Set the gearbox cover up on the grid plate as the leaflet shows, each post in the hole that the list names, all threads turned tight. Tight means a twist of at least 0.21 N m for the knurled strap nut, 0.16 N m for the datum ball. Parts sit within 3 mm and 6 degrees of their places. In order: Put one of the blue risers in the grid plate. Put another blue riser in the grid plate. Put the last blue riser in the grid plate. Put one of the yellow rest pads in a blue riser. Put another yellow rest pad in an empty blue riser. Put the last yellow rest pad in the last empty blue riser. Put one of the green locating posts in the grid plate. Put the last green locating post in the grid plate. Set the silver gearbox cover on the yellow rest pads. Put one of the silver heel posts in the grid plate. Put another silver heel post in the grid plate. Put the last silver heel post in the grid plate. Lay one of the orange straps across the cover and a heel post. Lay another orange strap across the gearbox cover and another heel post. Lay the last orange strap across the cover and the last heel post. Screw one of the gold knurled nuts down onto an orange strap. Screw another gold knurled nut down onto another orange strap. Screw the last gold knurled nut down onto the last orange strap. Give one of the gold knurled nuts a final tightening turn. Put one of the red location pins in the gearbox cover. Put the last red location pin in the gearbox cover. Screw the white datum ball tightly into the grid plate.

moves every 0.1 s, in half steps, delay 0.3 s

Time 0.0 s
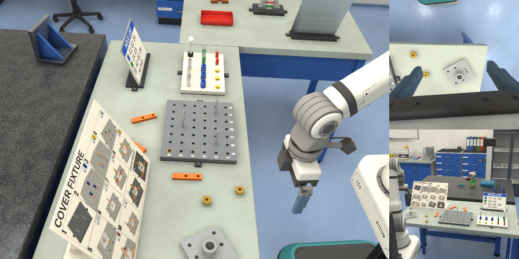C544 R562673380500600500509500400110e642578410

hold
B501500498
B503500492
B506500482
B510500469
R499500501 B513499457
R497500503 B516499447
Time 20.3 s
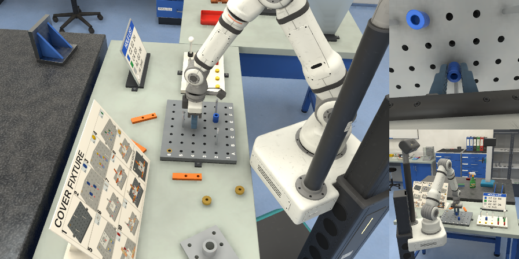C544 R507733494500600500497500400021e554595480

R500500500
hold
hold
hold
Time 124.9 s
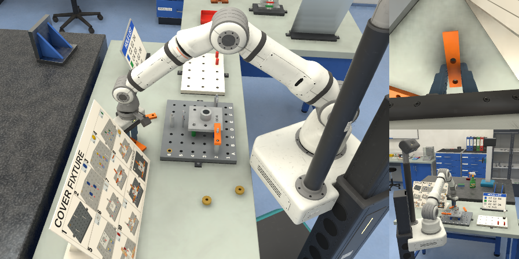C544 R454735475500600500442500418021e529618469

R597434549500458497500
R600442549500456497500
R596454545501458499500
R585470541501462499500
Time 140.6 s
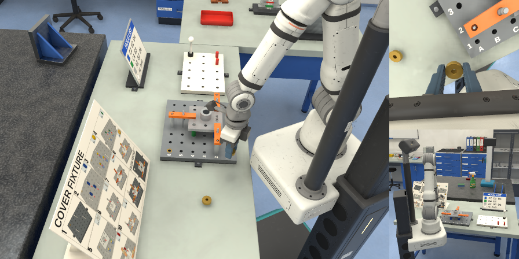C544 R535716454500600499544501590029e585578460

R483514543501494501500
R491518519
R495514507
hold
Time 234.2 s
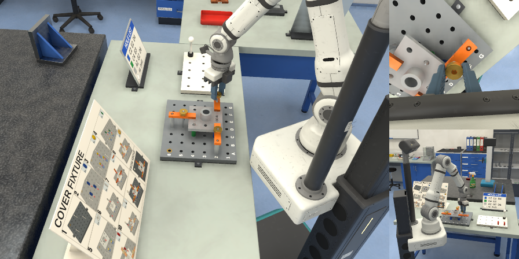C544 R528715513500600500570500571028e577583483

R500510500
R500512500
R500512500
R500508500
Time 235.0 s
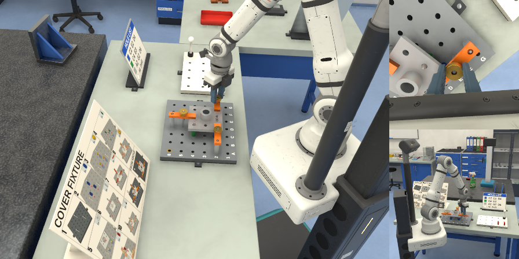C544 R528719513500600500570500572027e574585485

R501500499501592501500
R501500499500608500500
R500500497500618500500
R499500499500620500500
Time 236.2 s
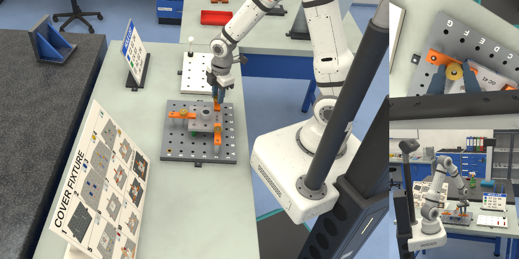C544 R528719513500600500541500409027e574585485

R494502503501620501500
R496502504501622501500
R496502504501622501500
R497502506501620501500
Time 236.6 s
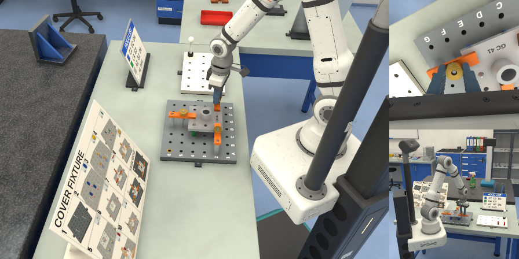C544 R528719513501600500446500416027e574585485

R497500506501620501500
R498500504501620501500
R500500506501620501500
R500500506501620499500
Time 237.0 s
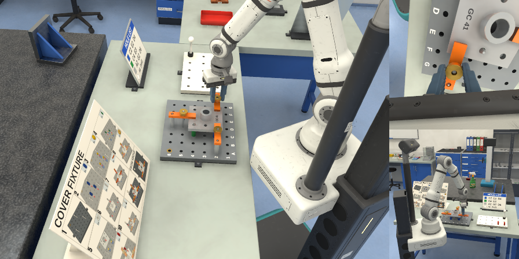C544 R528719513500600499401500488027e574585485

R501500504501622499500
R501500504500622500500
R501500504500620500500
R503500503501616499500
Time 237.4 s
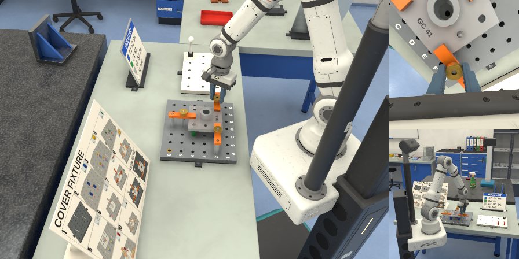C544 R528719513500600499421500561027e574585485

R503500503501600499500
R501500501501578499500
R501500501501546499500
hold
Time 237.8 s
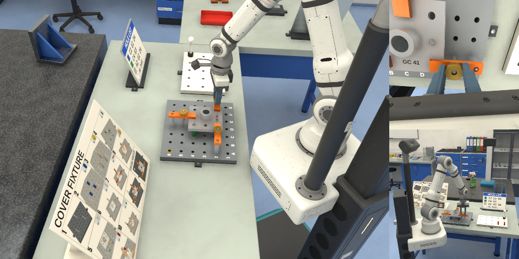C544 R528719513500600500497500600027e574585485

R503500500500502500500
hold
hold
R500500500500500500500
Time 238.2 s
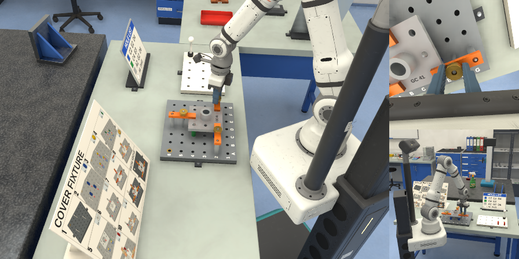C544 R528719513500600500533500594027e574585485

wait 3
R501500501500498500510
R503500500500490500508
R503502500500468500500
R500500500500440500500
R499500501500412500500
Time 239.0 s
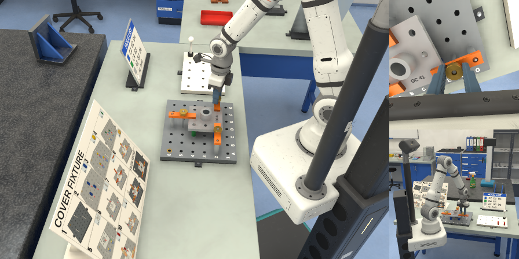C544 R528719513500600500532500595034e574585485

R500500500500390500500
R500500500500380500500
R500500500500378500500
R500500500500378500500
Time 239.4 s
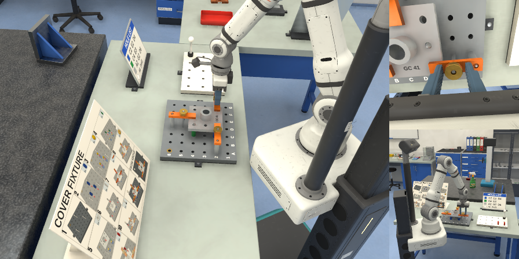C544 R528719514500600500492500600037e574585485

R500500500500378500500
R500498500500378500500
R500498500500378500500
R500500500500378500500
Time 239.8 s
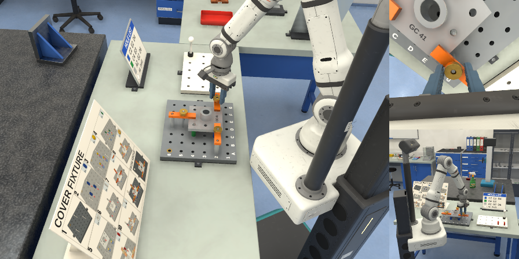C544 R528719514500600500418500557035e574585485

R500500500500378500500
R500500500500380500500
R500500500500380500500
R500500500500378500500
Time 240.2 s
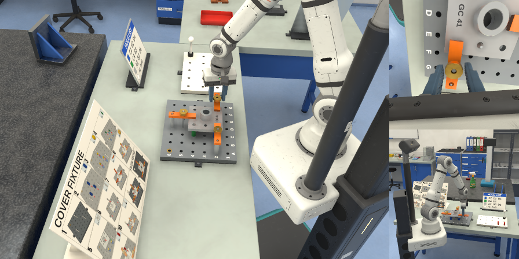C544 R528719514500600500404500471035e574585485

R500500500500378500500
R500500500500378500500
R500500500500378500500
R500500500500378500500
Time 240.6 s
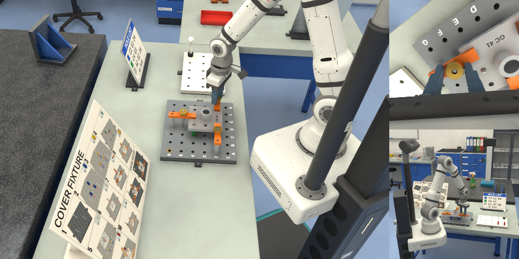C544 R528719514500600500463500407035e574585485

R501498499500378500500
R501498499500378500500
R500500500500378500500
R500500500500378500500
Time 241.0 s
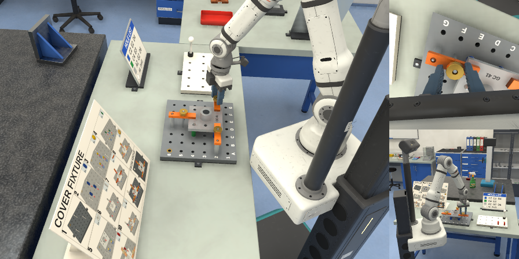C544 R528719514500600500559500419035e574585485

R500500500500382500500
R500500500500398500500
R500500500500420500484
R500500500500456500500
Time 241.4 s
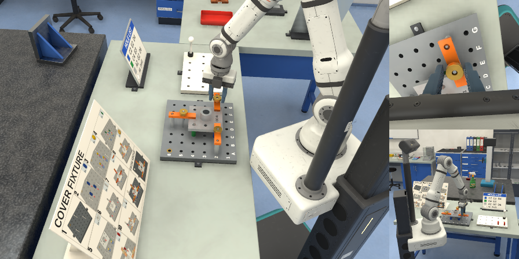C544 R528719514500600500600500496035e574585485

R500498500500492500500
R500500500500530500500
R500500500500560500500
R500500500501590501500
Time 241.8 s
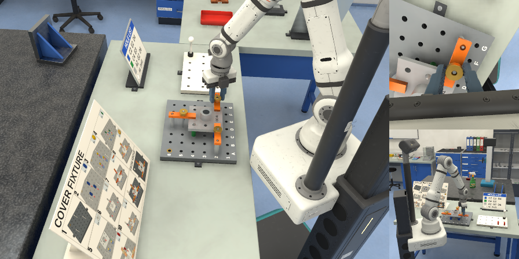C544 R528719514500600500591500542028e574585485

R500500500501610501500
R499500499500620500500
R499500499500622500500
R497500500500622500500
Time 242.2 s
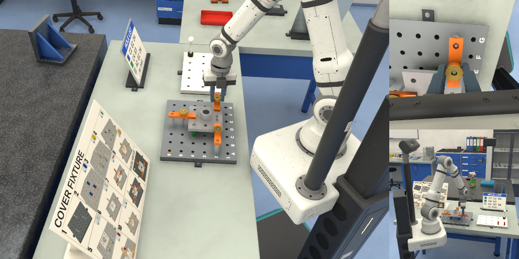C544 R528719514500600500600500492027e574585485

R497500500500622500500
R497500500500622500500
R497500500500622500500
R496500501500622500500
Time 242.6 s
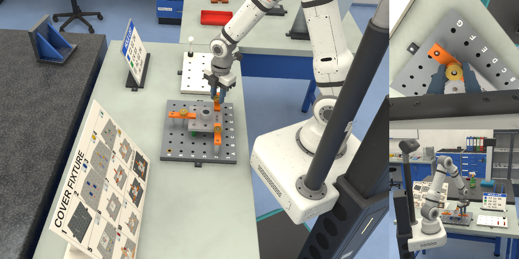C544 R528719513500600500556500417027e574585485

R496500501500622500500
R497500503500622500500
R497500503501622501500
R497500503500622500500
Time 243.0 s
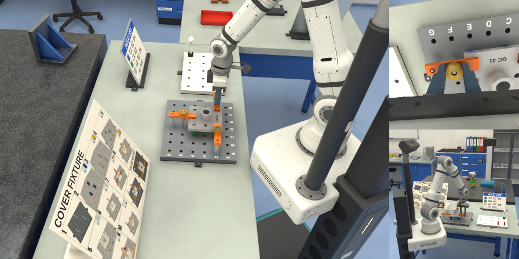C544 R528719513500600500470500404027e574585485

R497500503500622500500
R498500504501622499500
R498500504501622499500
R498500504501622499500
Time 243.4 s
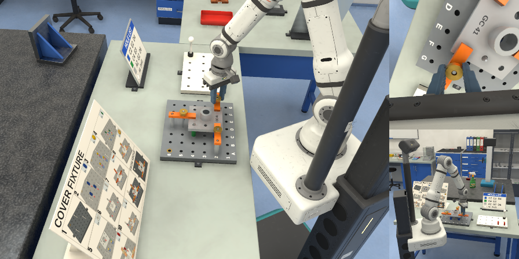C544 R528719513500600499407500464027e574585485

R498500504501622499500
R500500503501622499500
R500500503500622500500
R500500503500622500500
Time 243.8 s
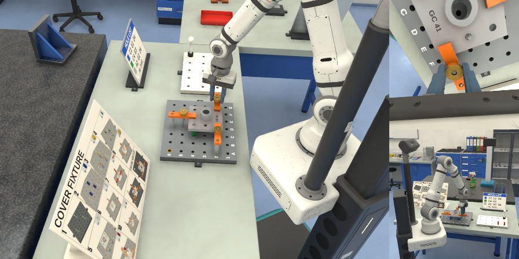C544 R528719513500600499408500540027e574585485

R500500503501618499500
R501500501500602500500
R501500501500582500500
R501500501500548500500
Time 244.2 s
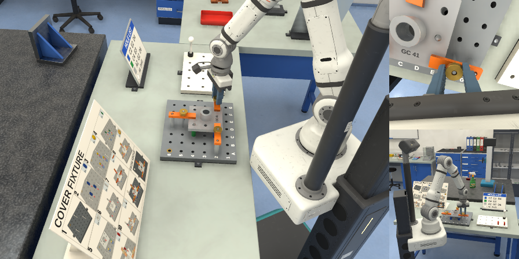C544 R528719513500600500485500599027e574585485

hold
hold
hold
R501498501500496500510
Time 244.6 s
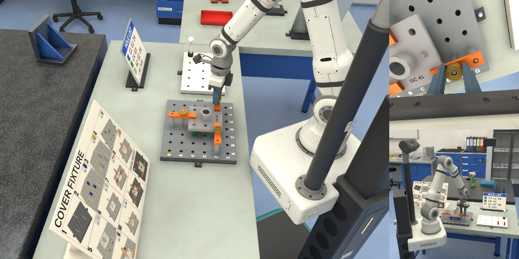C544 R528719513500600500533500594027e574585485

R501498501500490500508
R501498501500468500500
R500500500500440500500
R500500500500410500500
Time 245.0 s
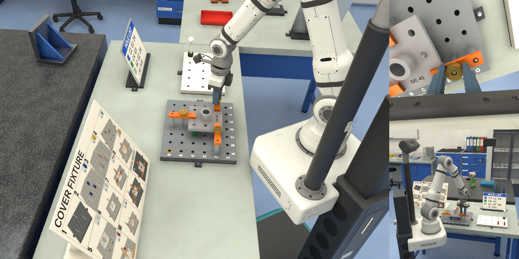C544 R528719513500600500533500595027e574585485

R500500500500390500500
R500500500500380500500
R500500500500378500500
R500500500500378500500
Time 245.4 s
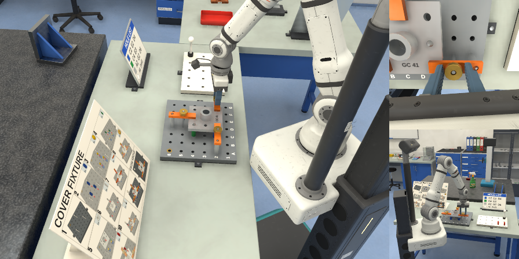C544 R528719514500600500472500596035e574585485

R500500500500378500500
R501500499500378500500
R500500500500378500500
R500498500500378500500
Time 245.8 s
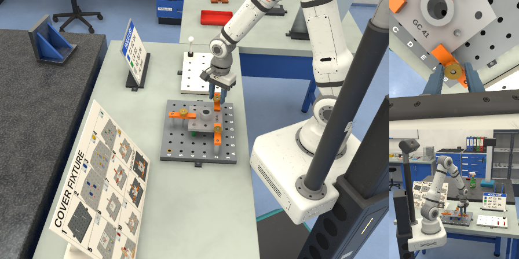C544 R528719514500600500412500548035e574585485

R500498500500378500500
R500500500500378500500
R500500500500380500500
R500500500500380500500
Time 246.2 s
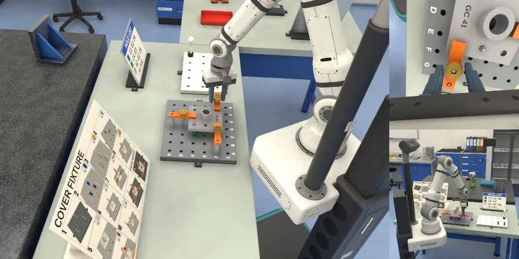C544 R528719514500600500408500461035e574585485

R500500500500378500500
R501500499500378500500
R500500500500378500500
R500500500500378500500
